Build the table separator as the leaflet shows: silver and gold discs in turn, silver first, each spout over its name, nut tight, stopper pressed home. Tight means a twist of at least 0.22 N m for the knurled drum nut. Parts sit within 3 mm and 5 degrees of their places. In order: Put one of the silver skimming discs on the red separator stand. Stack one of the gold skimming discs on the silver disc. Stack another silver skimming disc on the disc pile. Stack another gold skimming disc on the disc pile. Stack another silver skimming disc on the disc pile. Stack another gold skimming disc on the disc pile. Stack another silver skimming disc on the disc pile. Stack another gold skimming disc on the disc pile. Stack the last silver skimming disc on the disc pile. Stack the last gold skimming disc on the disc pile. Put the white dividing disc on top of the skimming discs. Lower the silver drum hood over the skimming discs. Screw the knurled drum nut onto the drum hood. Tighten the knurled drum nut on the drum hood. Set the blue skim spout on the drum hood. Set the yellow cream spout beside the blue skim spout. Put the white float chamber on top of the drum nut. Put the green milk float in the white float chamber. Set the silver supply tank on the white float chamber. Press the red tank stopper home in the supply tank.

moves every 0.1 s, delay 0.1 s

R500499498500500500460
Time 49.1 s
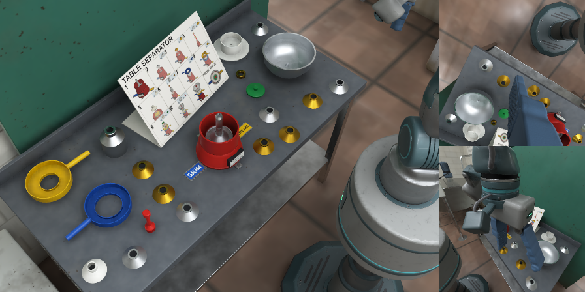C555 R625744529500600499451499413090e620635447

R495505498500500500460
R487514498499500501460
R477524499499501501471
R469533500499501501500
R464538499498501501500
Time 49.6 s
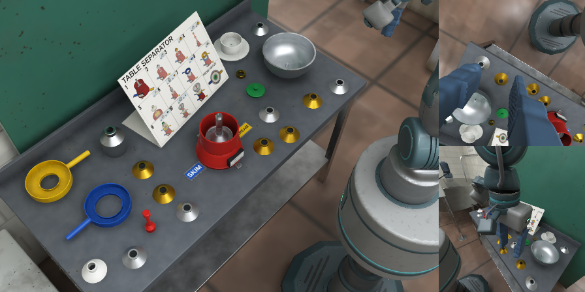C555 R618752529500600498450498413040e618636450

R463540498498500502500
R463540499498500502500
R463539499499501502500
R462539499499501502500
R462539498498501502500
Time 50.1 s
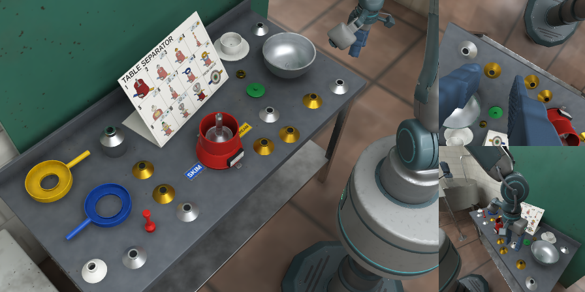C555 R598775530498600494449494414040e610643465

R463539499498501502500
R463539500499501503500
R462539499499501503500
R462539499499501502500
R462539500499500502500
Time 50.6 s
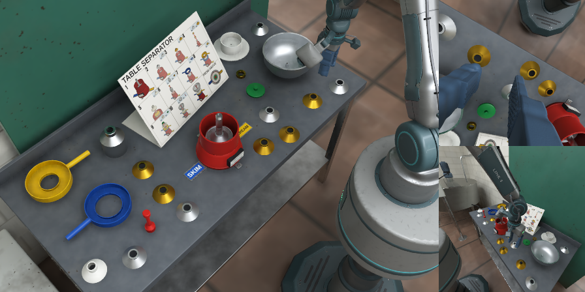C555 R577796530495599490448489415040e599655480

R463539500498500502500
R463540499498501503500
R464540499499501503500
R464540499499501502500
R464540500499501502500
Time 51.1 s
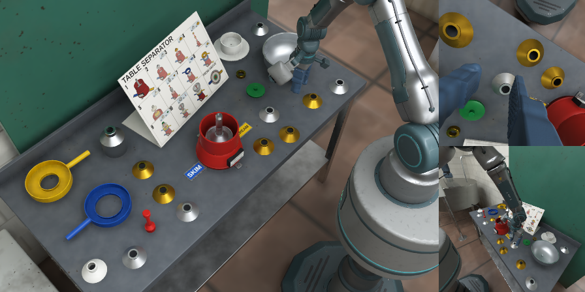C555 R557819530492599486447484417040e584673491

R464540500499501502500
R465540500499501503500
R469535499499501503500
R476527499499500502500
R485516500
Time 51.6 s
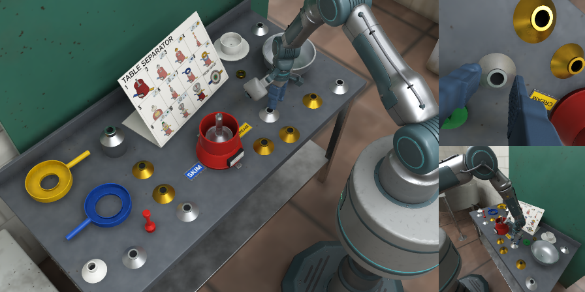C555 R539840531490598483446480418040e571694498

hold
hold
R501498499
hold
hold
R501498498
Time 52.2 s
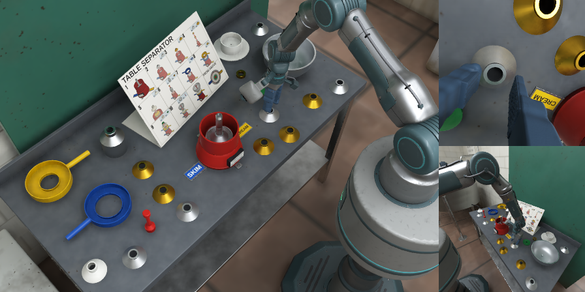C555 R536843531489598483447480418040e569699498

hold
hold
hold
R501507500
R502515500
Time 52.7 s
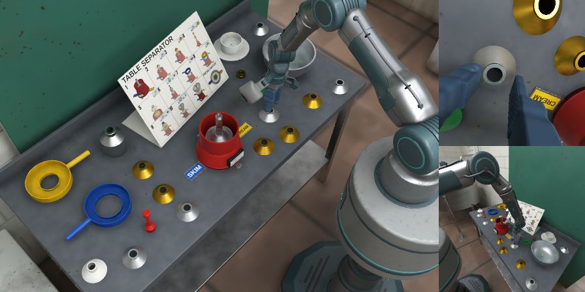C555 R537843531489598483447480418040e569699498

R502515500
R500509501
R501504501
R502500501
hold
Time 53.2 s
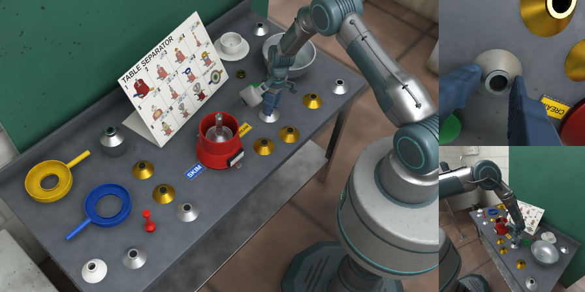C555 R537849532489598483447479418040e568704500

hold
R500499499
hold
R501499499500500500495
R501500499500501501500
R500502499500502501500
R500502499500502500500
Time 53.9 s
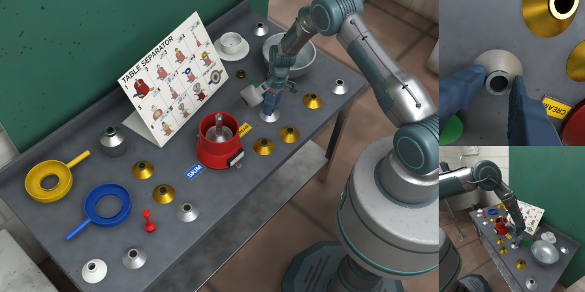C555 R538850532488598483446479418035e569705500

hold
hold
hold
R500500498500500500492
hold
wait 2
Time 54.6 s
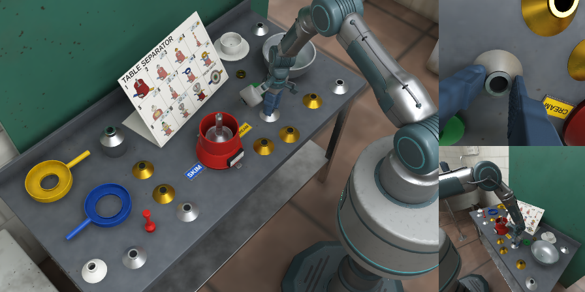C555 R537850532488598483445480419033e569705500

R500498498
R500495498
R498486497499500501506
R495474494
R487464489500500500500
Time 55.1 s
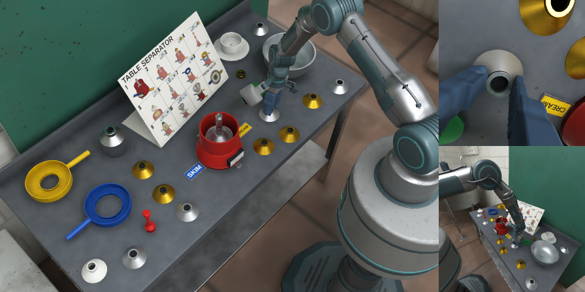C555 R537848532488598483445479419032e569703500

R479459483
R474456479
R472455477
R472456476
R472456476
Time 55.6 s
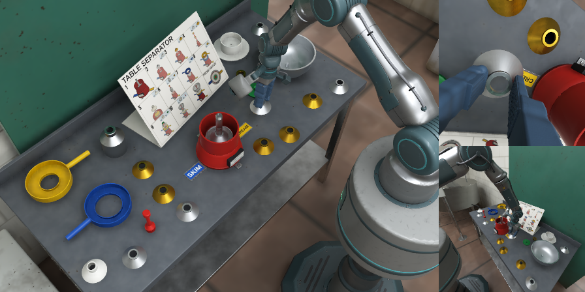C555 R526827523488598483445479419032e565686489

R471457475
R470458474
R470460473
R470461471
R469465468
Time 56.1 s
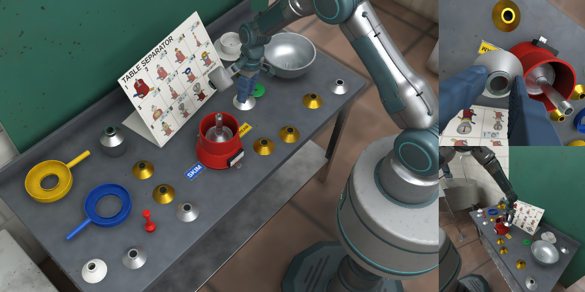C555 R510805510488598483445479419032e561671474

R467470465
R467484465
R470504468
R478519477
R489525489
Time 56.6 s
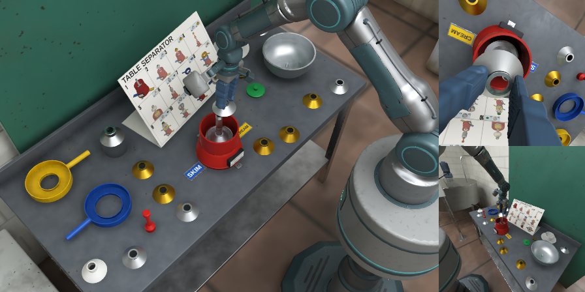C555 R493794493489598483445480419032e555666462

R498520497
hold
hold
R501498499
hold
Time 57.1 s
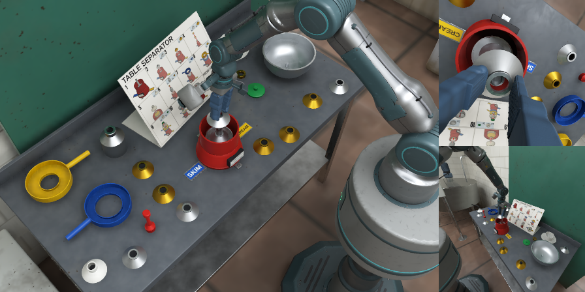C555 R490802491488598483445479419032e551671463

R501502500
R503506500502499500500
R503513500
R502518500501500500500
R501524500502501498500
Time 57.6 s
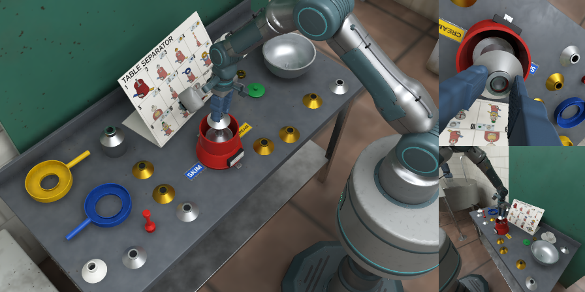C555 R490806491488598484445480419032e550672463

R500529500506500496500
R500531498508500495500
R500530498507500496500
R501525499505500498500
R501519499
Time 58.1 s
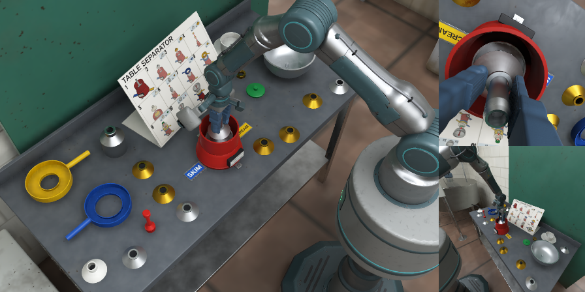C555 R490821491495600493444492418032e543682463

R501511499501500500510
R501504499500500500508
R501499499500500500500
hold
hold
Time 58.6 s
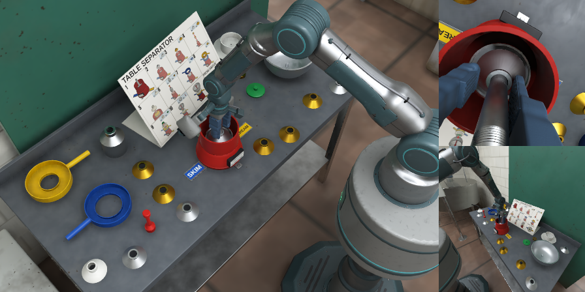C555 R490827491496600495444494417040e540686463

hold
hold
R501499499
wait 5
R501498500
hold
hold
hold
R500487498
R499472497
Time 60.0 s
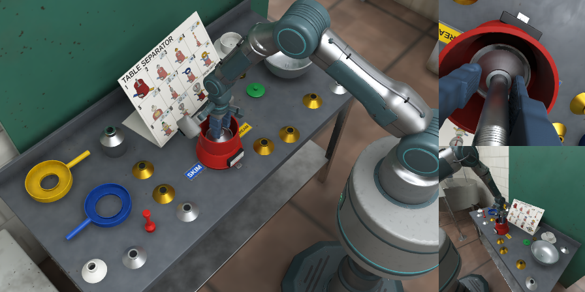C555 R490827491496600495444494417040e540686463

R499457497
R501450497
R506447499500498500500
R514451500499495500500
R528472502498488500500
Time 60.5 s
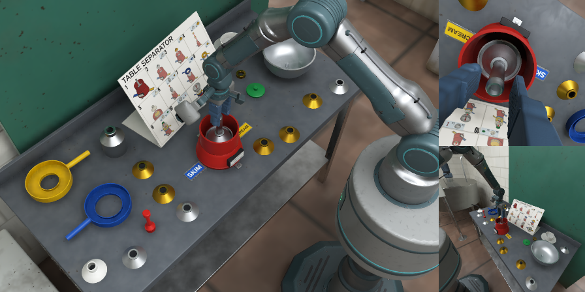C555 R491806490496600496445494417040e548671458

R540497504497481500500
R543520505496478501500
R540532505497477501500
R537540503497479500500
R534543502498481499500
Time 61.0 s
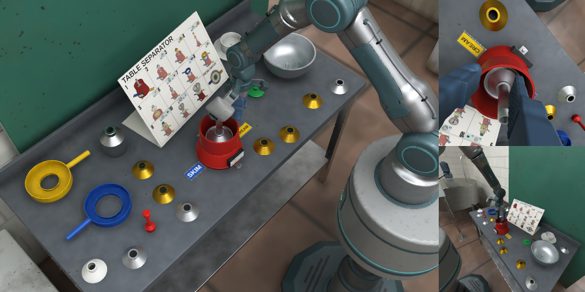C555 R509806492496599489475489404040e556666463

R533544502497478499500
R532544502496474499500
R531545502497473499500
R530543501497476499500
R525536501498481499500
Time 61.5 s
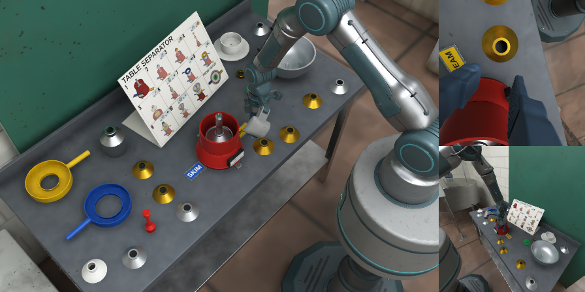C555 R526831494503598482518482403040e553681476

R518526501499486499500
R510513500
R504503499500498500500
hold
R500499499
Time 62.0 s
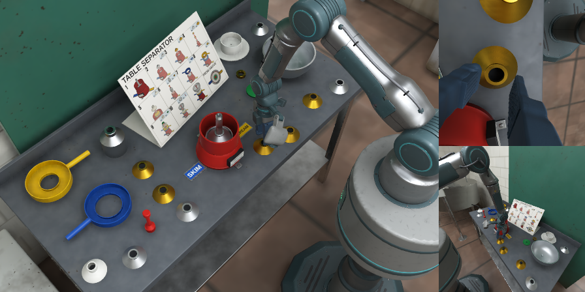C555 R534843494508598481538479410040e552691482

R499500499
R500507499500501500500
R500514499501502500500
R501515499501502500500
R500510499
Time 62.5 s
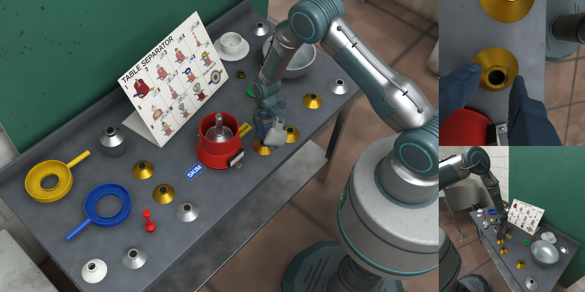C555 R534846494508598481537479409040e551694483

R500504501
R499500502
hold
hold
hold
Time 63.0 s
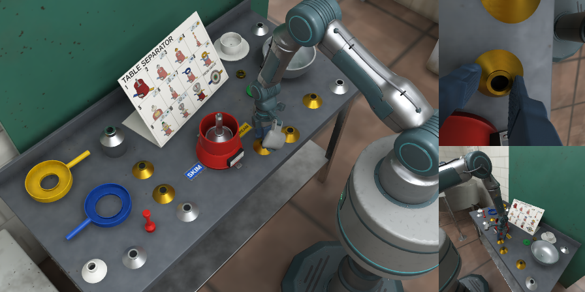C555 R534849495508598481536480409040e551697484

hold
R500499498500505500500
R499499498500511500495
R499500498500516500500
R499500498499519500500
R499501498499518500500
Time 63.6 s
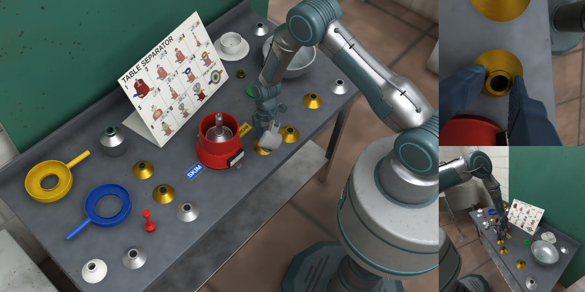C555 R533849495505598480523479405035e551697484

R498501499500514501500
R499500499501508501500
R500500499500502500492
hold
hold
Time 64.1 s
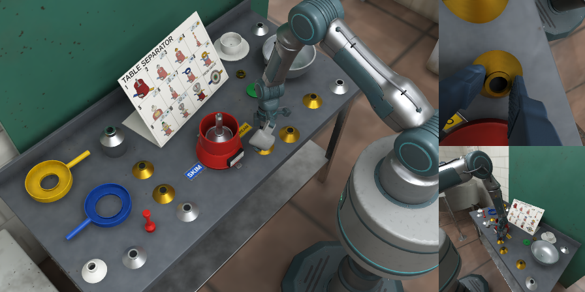C555 R533850495501598479503479402035e552697485

R501500498500500500500
R501500498
R501497498
R501492498
R501481499500500500506
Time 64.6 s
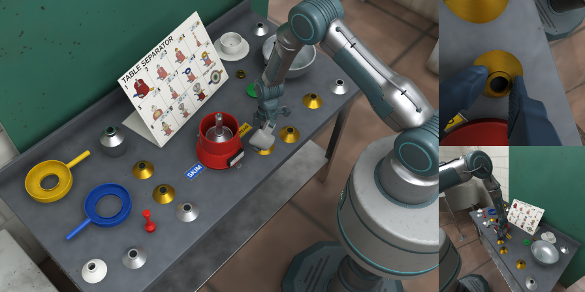C555 R533850495501598479503479402032e552696485

R501471499
R501459498
R501451497
R497447497
R493447496
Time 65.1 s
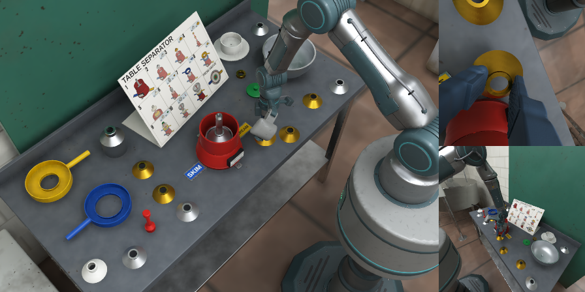C555 R533833494500598480503480402032e557682480

R487448496
R481450496
R473454496
R467459495
R461465495
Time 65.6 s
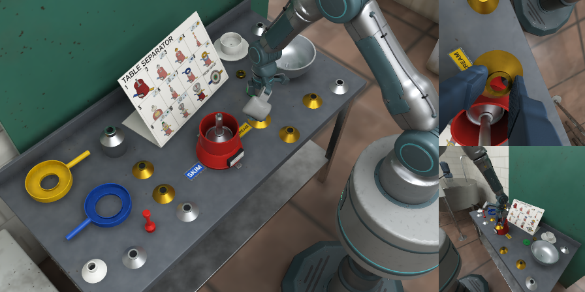C555 R524806493501598480502480402032e562664468

R457470495499500501500
R454475495
R454482495
R461500495
R471517495
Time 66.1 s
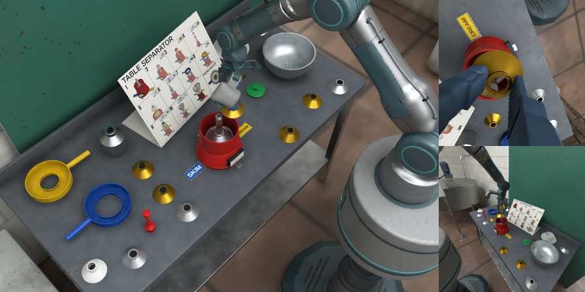C555 R501791491501598479503479402032e556664461

R484526497
R495524499
R501514499
R502504499
hold
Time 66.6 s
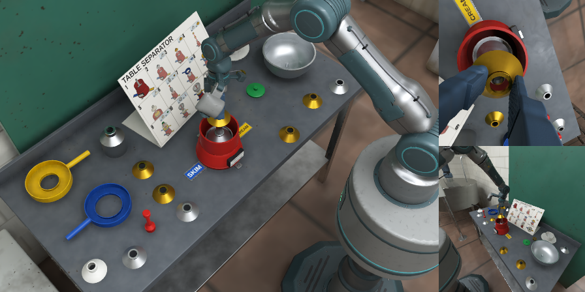C555 R493802490501598479503479402032e549673463

hold
R501504500501500500500
R501509500502500500500
R501514500
R501518500502500500500
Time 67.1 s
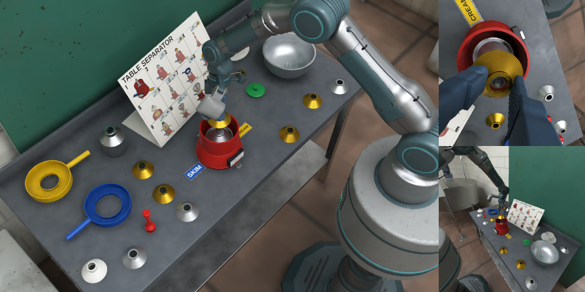C555 R493804490501598480503480402032e548674463

R501524499504500500500
R501529499507500501500
R501530499508500501500
R501529499507500500500
R501523499505500500500
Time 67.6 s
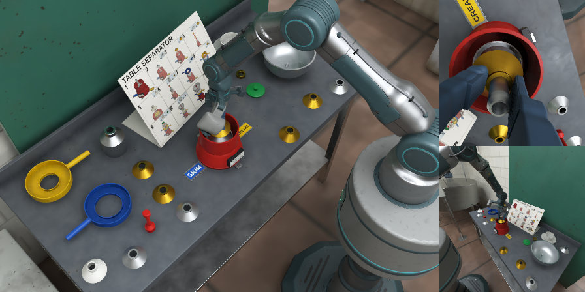C555 R493818490500599489503489401032e544681463

R501516499503500501510
R501507499501500501508
hold
hold
hold
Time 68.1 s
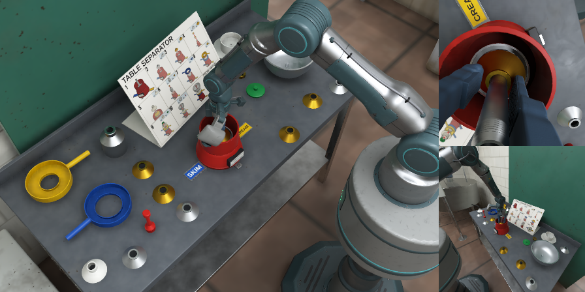C555 R493826490500600494503494400040e541685463

hold
R501486498
R501472496
R501457496
R500449497
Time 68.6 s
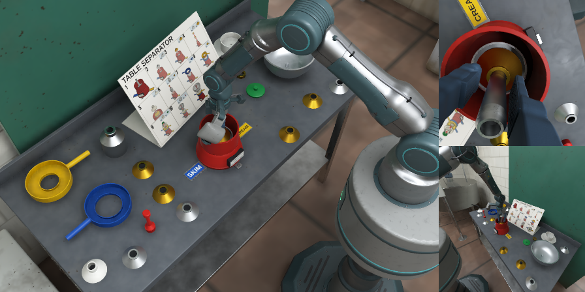C555 R493820490500600493503493400040e543681462

R498447492
R494453483
R487475469499500499500
R482500458498500499500
R481521455497500499500
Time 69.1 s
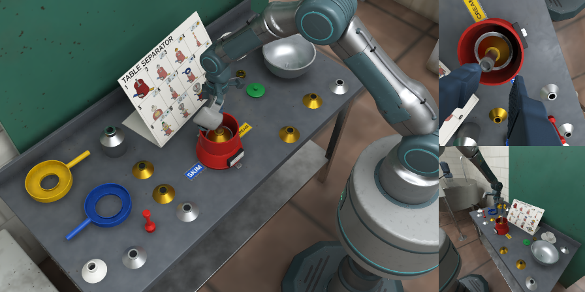C555 R490797482500600493503493400040e549666453

R482531457496500500500
R484536460496500500500
R484536461496501501500
R484536460496501501500
R484536461497500501500
